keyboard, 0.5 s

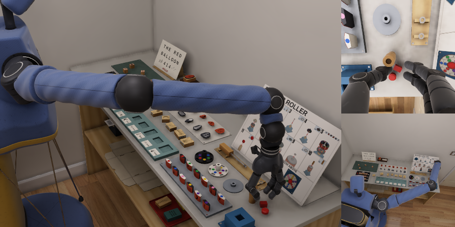R 323 1016 1131, 0 100 0, 91 0 42, 28, tips 0 -26 177, 15 24 178, -15 24 178. Base. Camera 1065, 0 52 85, 100 0 0

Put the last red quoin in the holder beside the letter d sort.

> a1 s1
